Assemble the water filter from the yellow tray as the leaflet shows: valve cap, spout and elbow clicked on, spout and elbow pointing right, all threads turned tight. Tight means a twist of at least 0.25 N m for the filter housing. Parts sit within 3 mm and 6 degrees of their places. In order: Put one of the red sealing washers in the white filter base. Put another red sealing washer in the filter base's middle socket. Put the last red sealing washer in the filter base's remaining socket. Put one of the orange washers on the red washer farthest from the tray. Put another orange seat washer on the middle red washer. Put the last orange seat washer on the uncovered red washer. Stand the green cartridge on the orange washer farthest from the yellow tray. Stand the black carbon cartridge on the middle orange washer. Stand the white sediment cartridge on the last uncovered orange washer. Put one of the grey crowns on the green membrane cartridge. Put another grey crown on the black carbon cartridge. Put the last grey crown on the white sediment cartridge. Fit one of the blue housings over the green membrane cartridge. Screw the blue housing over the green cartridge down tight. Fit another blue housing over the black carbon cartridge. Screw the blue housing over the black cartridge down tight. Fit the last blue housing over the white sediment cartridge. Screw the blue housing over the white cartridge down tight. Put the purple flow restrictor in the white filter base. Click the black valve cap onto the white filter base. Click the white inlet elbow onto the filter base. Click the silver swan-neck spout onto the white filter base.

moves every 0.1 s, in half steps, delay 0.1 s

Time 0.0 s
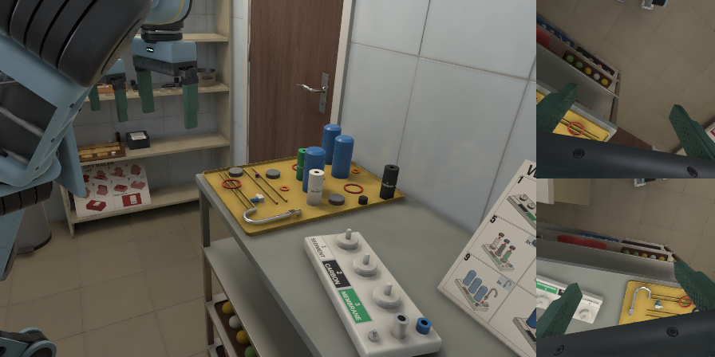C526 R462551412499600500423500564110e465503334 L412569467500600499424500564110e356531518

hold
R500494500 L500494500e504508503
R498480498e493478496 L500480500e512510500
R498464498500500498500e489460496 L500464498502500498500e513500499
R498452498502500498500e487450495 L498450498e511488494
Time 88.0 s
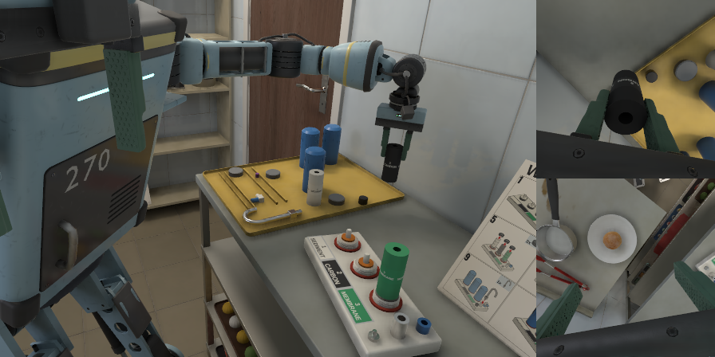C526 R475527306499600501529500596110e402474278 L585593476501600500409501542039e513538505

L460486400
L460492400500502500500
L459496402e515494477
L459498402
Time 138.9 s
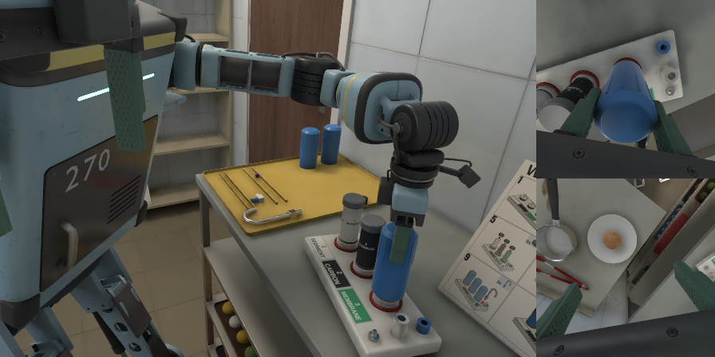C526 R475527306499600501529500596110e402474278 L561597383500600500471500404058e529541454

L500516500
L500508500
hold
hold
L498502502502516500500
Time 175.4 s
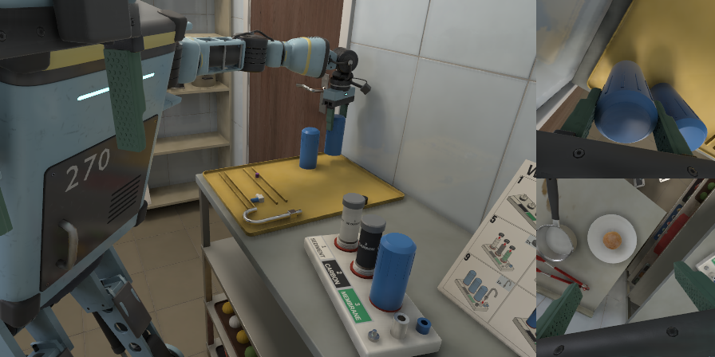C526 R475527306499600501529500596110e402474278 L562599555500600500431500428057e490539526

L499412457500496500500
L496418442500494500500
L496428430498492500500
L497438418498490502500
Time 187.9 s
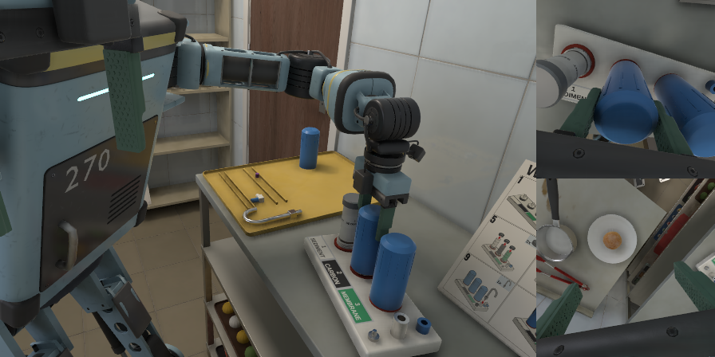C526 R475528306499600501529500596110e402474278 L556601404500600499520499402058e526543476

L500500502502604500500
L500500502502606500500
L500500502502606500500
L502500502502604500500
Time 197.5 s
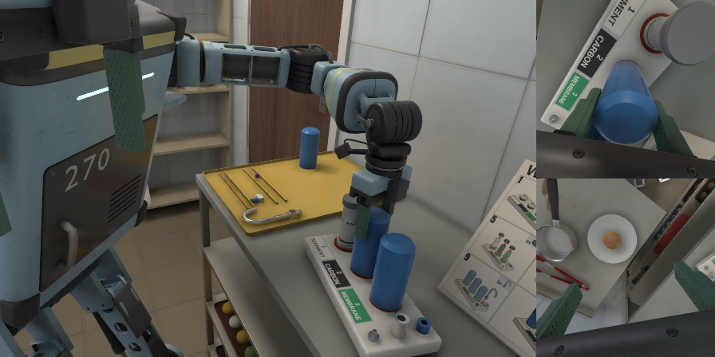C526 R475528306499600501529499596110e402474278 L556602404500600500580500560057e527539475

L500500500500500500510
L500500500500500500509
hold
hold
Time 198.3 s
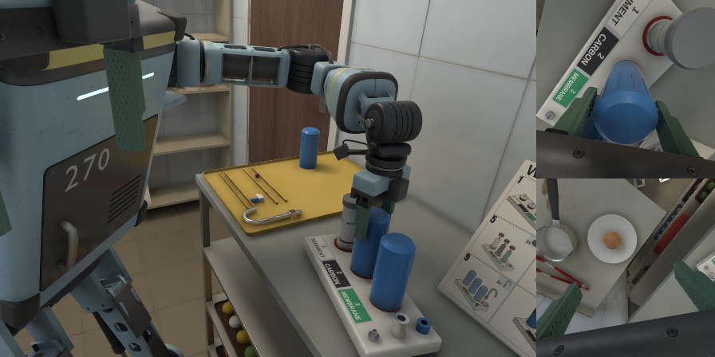C526 R475527306499600501529500596110e402474278 L556602404500600500571500571066e527540475

L502500502500396498500
L500500502500396500500
L500500502500396500500
L500500500500396500500e500498502
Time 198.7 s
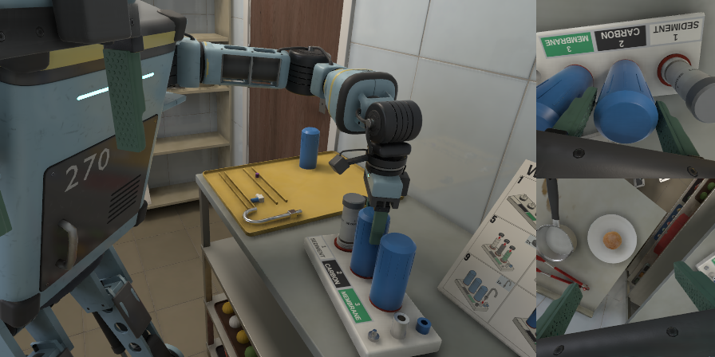C526 R475527306499600501529500596110e402474278 L556602405500600500501500600066e526541476

L500500500498396500500
L500500500498396498500
L498500502500396498500
L498500502500396500500
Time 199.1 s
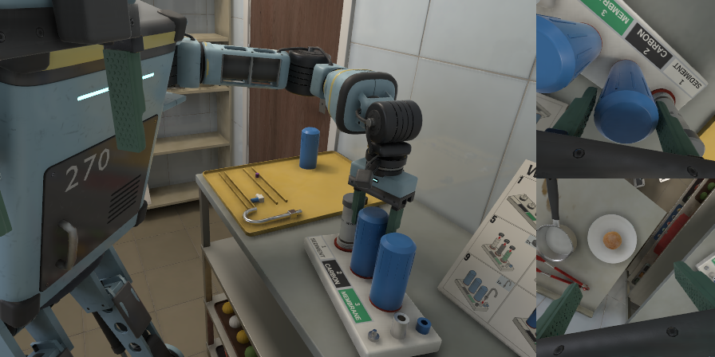C526 R475527306499600501529500596110e402474278 L556602405500600500430500571066e526541476

L500500500500396500500
L500500500500396500500e500498500
L498500500498396500500
L498500500498396498500
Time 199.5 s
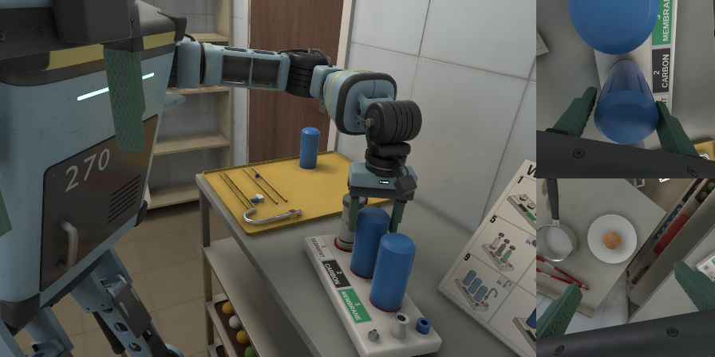C526 R475527306499600501529500596110e402474278 L556602405499600500400499499066e526542476

L500500500500396500500
L500500498500396500500
L498500498500396500500
L498500500500396500500e500500500
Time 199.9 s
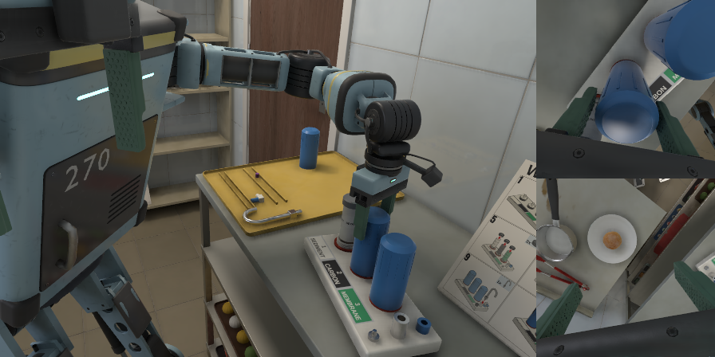C526 R475527306499600501529500596110e402474278 L556602405500600500431499428066e526543476

L500500500500396498500
L500500500500398498500
L500500498500396500500
L500500498500396500500
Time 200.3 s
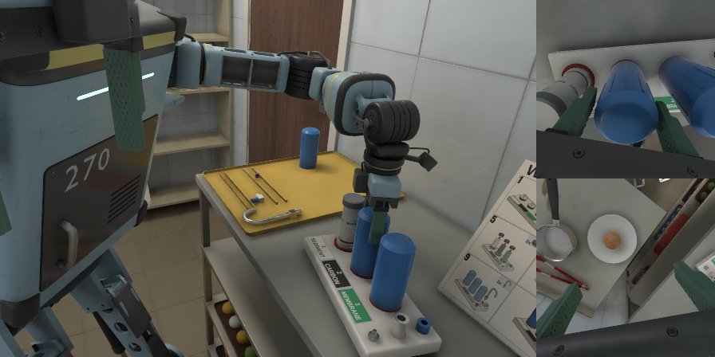C526 R475527306499600501529500596110e402474278 L555602405500600500502500400066e526543476

L500500498500396500500
L500500500500396500500e500500500
L502500500500396498500
L502500500500396498500
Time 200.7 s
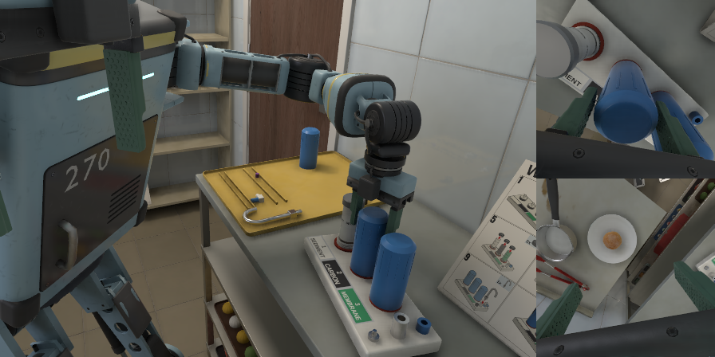C526 R475528306499600501529500596110e402474278 L556602404500600500573500432066e526544476

L500502500498404500500
L500500500498440500500
L500500500500480500500
hold
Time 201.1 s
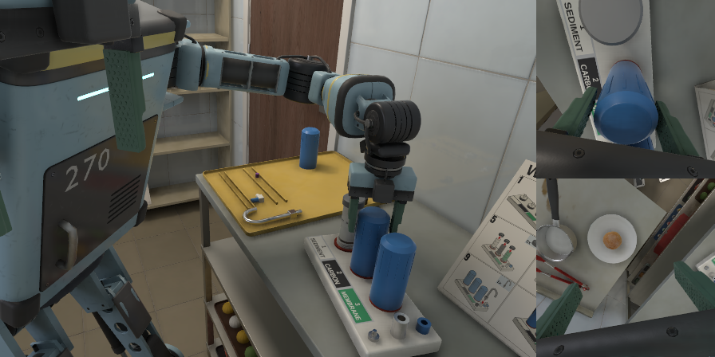C526 R475527306499600501529500596110e402474278 L556602404500600500600500490066e526546476

L500500500500500500480
hold
hold
hold
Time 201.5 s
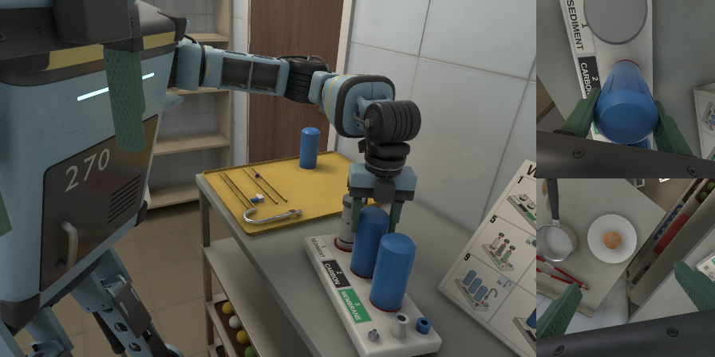C526 R475527306499600501529500596110e402474278 L556602404500600500600500492058e526546476

L500500500500508500500
L500500500502546500500
L500500500502586500500
L498500502502604500500
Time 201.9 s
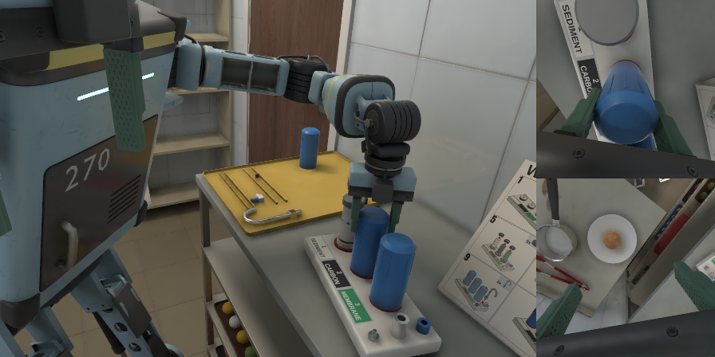C526 R475527306499600501529500596110e402474278 L556602404500600500597500477057e526546476

L498500502502608500500e502488500
L500500502502608500500
L500500502502608500500
L500500502502608500500
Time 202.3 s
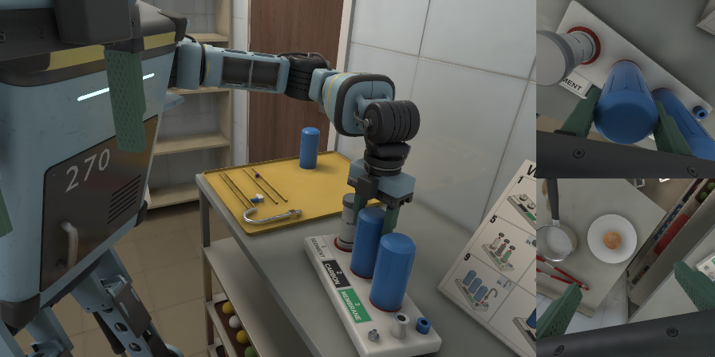C526 R475528306499600501529500596110e402474278 L556602404500600499550499414057e526544476

L500500502502608500500
L500500502502608500500
L500500502502608500500
L500500502502608500500
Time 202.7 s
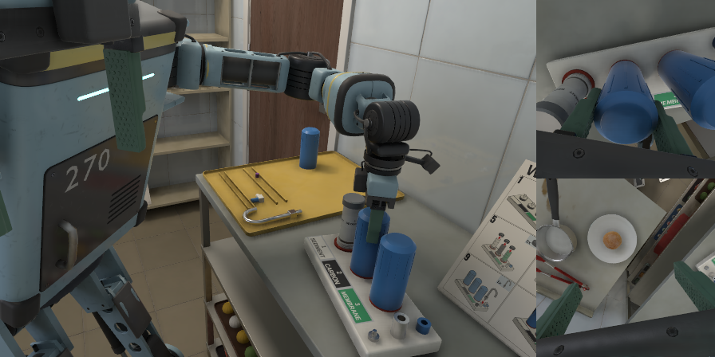C526 R475527306499600501529500596110e402474278 L556602404500600499471499404057e526544477

L500500502502608498500e503488496
L502500502502608498500
L502500502502608498500
L502500502502608498500
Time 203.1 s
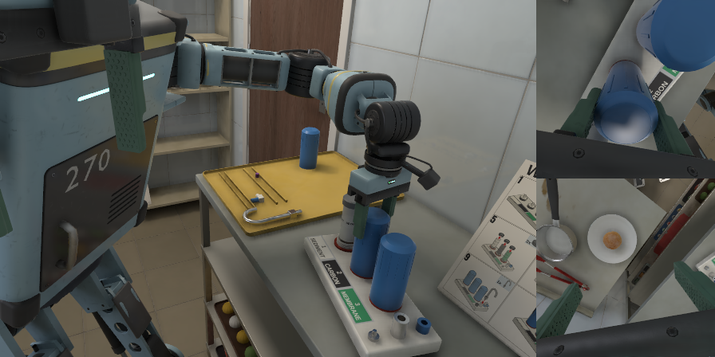C526 R475528306499600501529500596110e402474278 L556602405499600499410499456057e526542477

L502500500502606498500
L502500500502608498500
L502500500502600498500
L502500500500562498500
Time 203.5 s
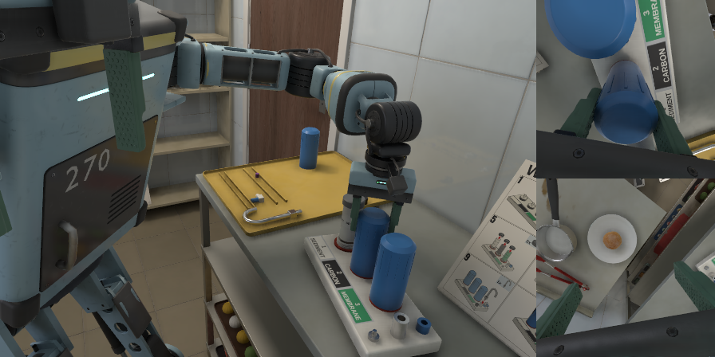C526 R475527306499600501529500596110e402474278 L556602405499600500407499536057e526542476

L500500500500524500500
L500500500
hold
L500500500500508500510
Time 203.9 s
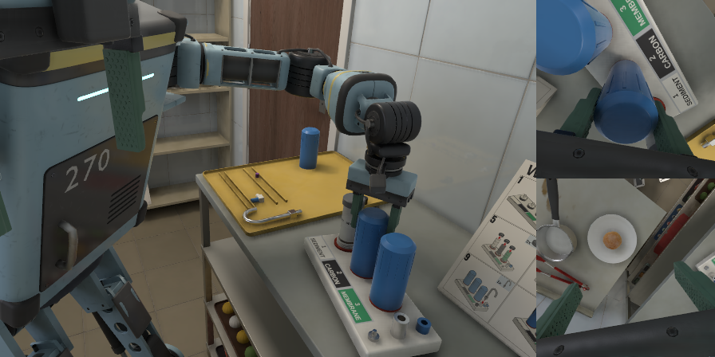C526 R475527306499600501529500596110e402474278 L556602405500600500418500557058e526542476

L500500500500508500509
hold
hold
hold
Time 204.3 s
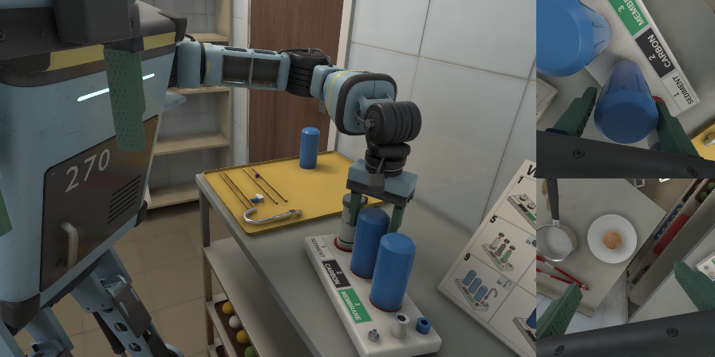C526 R475527306499600501529500596110e402474278 L556602405500600500420500559067e526542476

hold
L500480500
L500456502
L498432508e498462510
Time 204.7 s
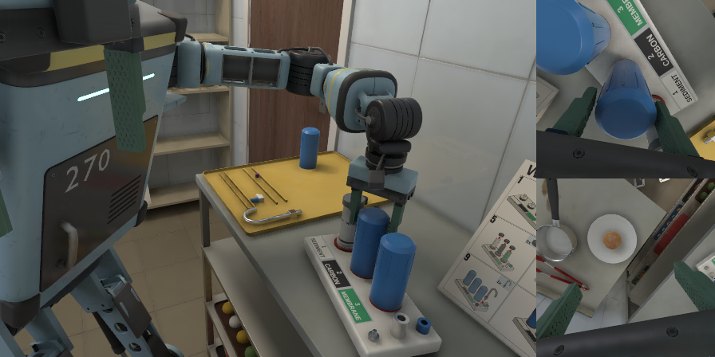C526 R475528306499600501529500596110e402474278 L556599405500600500420500560067e526541476

L496426520496498499509
L496440550487494495500
L495468583481488492500
L494484599478486489500
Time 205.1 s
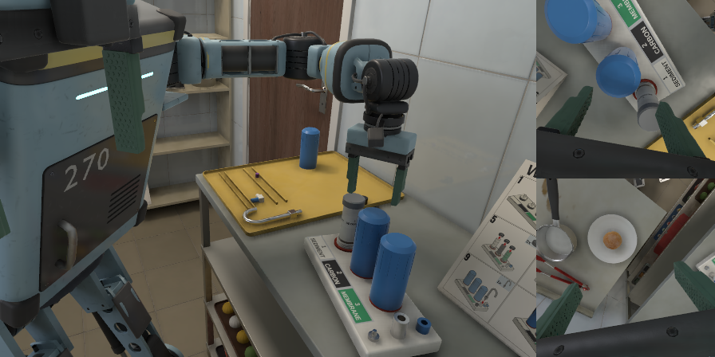C526 R475528305499600501529499596110e402474278 L555586413503600494418506557076e524534484

L491494600480484490500
L491498602489482494500
L490500604496480497500
L490500604500480498500
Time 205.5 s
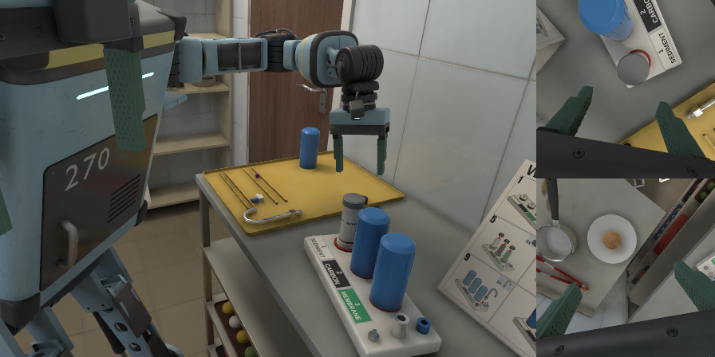C526 R475527306499600501529499596110e402474278 L553584435511598483412518544076e510536509

L490500606502478498500
L490500608502476500500
L490502608500476500500
L490502606500476500500
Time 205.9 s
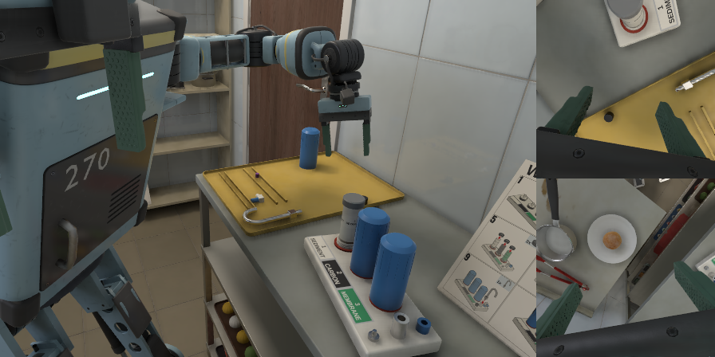C526 R475527306499600501529499596110e402474278 L551584459515598486406519529076e494535524

L490500606502476500500
L490500608502474500500
L490500606500474500500
L490500606500476500500
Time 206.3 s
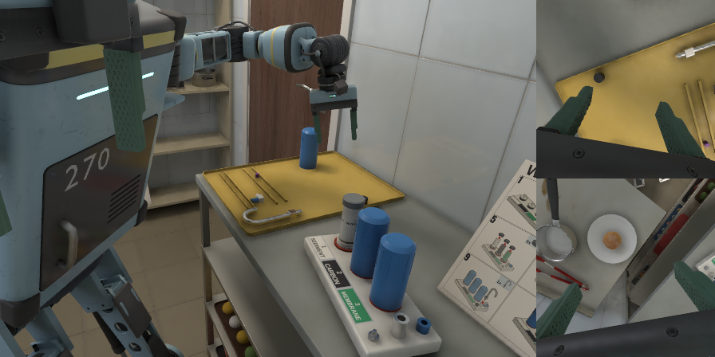C526 R475527306499600501529499596110e402474278 L549584483518598489402519510076e478534533

L490500606502478500500e443500521
L490500606502478500500e448502516
L490500606502478500500e452502513
L490498606502478500500
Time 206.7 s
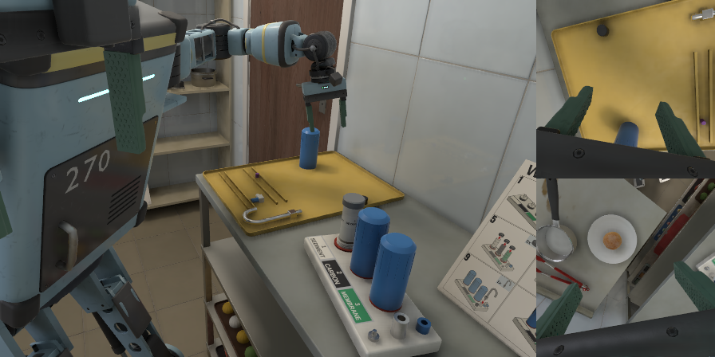C526 R475527306499600501529499596110e402474278 L547584506519598493402519493076e465533537

L488504608502480502500
L486506605504482511500
L484508605506484522500
L486520597505486526500
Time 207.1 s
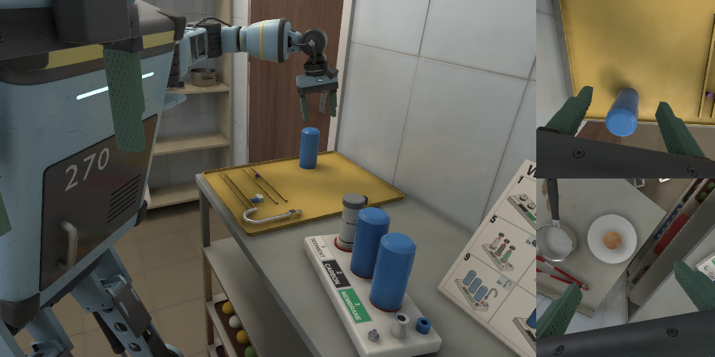C526 R475527306499600501529500596110e402474278 L544585530514599497403513479076e458533539

L486534585503488523500
L491542555503494515500
L495540523
L499526506
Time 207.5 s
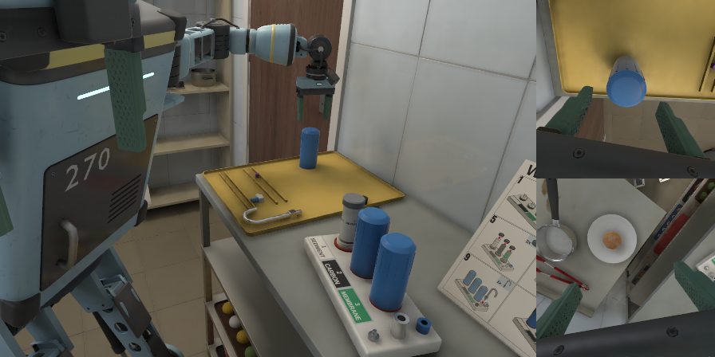C526 R475527306499600501529500596110e402474278 L541592546500600499404500473076e464533538

L500508500500500500500
hold
hold
L500516498
L500532498
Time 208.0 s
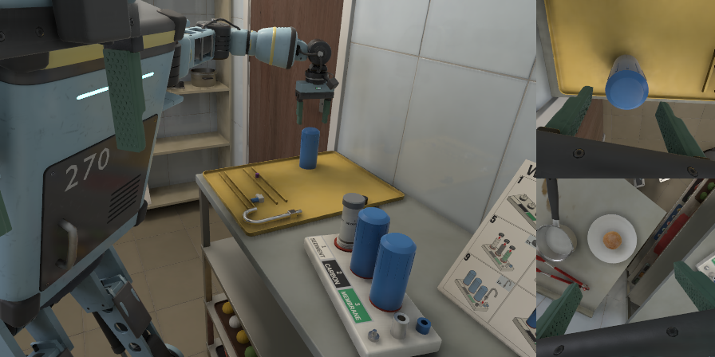C526 R475527306499600501529500596110e402474278 L541594546500600500404500473076e464533538

L500542500
L500544500
L498542500
L498536500
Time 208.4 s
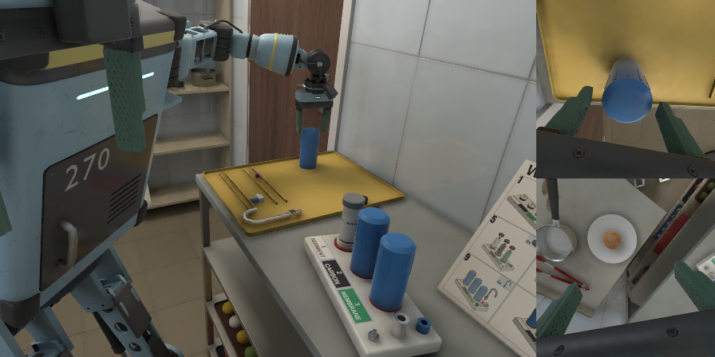C526 R475527306499600501529500596110e402474278 L541603546500600500404500473076e465533537

L500530500
L502520500
L500510500
hold
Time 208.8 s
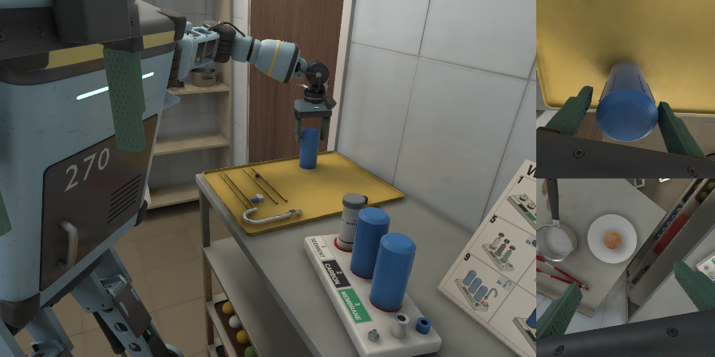C526 R475527306499600501529500596110e402474278 L541609546500600499404500473076e467534537

hold
L500500500502500500472
hold
L500500500500500500500
